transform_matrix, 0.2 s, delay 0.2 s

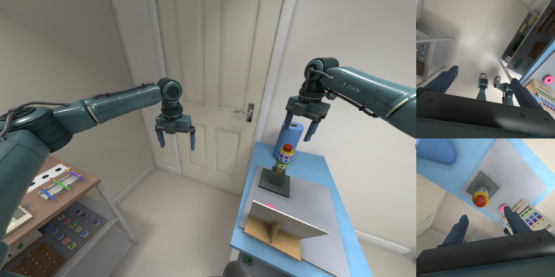R 607 -234 308, 0 -1 -100, -82 -57 0, 75. L 523 201 257, 0 0 -100, 0 -100 0, 110. Base. Camera 117 15 569, 83 14 -54, 16 -99 0
right matrix: 0.567 -0.824 -0.001 0.607 -0.824 -0.567 -0.007 -0.234 0.005 0.005 -1.000 0.308; gripper: 0.075
left matrix: 1.000 0.000 0.001 0.523 0.000 -1.000 0.000 0.201 0.001 0.000 -1.000 0.257; gripper: 0.110
base: 0.000 0.000 0.000

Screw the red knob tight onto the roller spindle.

right matrix: 0.567 -0.824 -0.004 0.602 -0.824 -0.567 -0.007 -0.234 0.003 0.007 -1.000 0.316
left matrix: 1.000 0.000 0.000 0.524 0.000 -1.000 0.000 0.201 0.000 0.000 -1.000 0.256
